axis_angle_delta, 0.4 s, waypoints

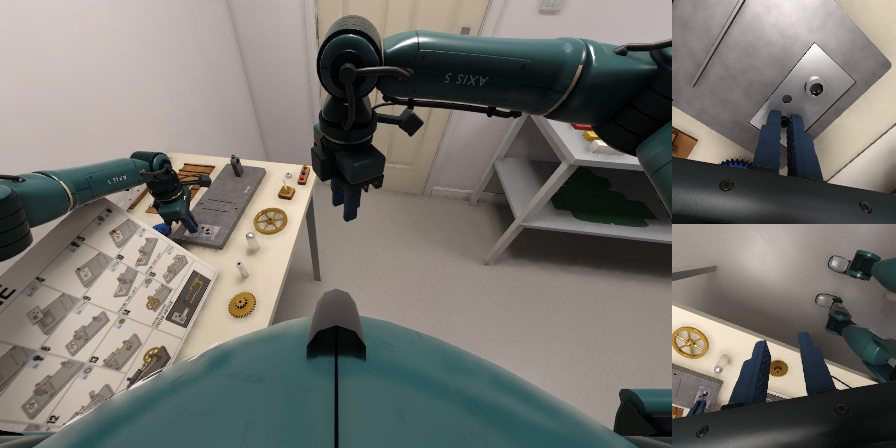R 395 -13 293, -1 1 -100, -88 -47 1, 28. L 561 402 36, 0 0 -100, -97 -26 0, 8. Base. Head 0 50. Camera 106 0 592, 64 0 -77, 0 -100 0

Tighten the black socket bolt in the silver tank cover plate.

right position: 0.0 0.0 0.0; rotation: 0.28 -0.96 -0.08 0.3
left position: 0.0 0.1 0.0; rotation: 0.00 0.00 -1.00 18.6; gripper: 0.0
base: 0.0 0.0 0.0
head: 0.8 -0.3
